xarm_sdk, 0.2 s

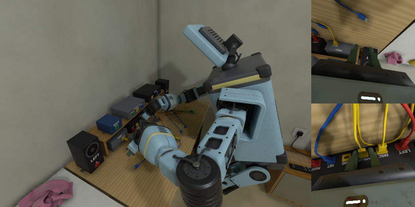R 630 34 33, 55 0 -84, 1 100 1, 31. L 459 405 141, 50 0 -86, 0 100 0, 29. Base. Camera 105 805 706, 41 -78 -48, -89 -46 -1
right.set_servo_cartesian([629.8, 33.6, 33.4, 179.6, 33.3, 179.4])
right.set_gripper_position(243)
left.set_servo_cartesian([459.3, 405.3, 140.6, 179.7, 30.2, 179.8])
left.set_gripper_position(223)
base.move(0.0, 0.0, 0.0)

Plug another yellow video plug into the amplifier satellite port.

right.set_servo_cartesian([627.5, 32.9, 36.3, 179.7, 33.3, 179.5])
right.set_gripper_position(284)
left.set_servo_cartesian([461.7, 381.5, 139.2, 179.7, 30.0, 178.2])
base.move(-0.2, 0.0, 0.0)
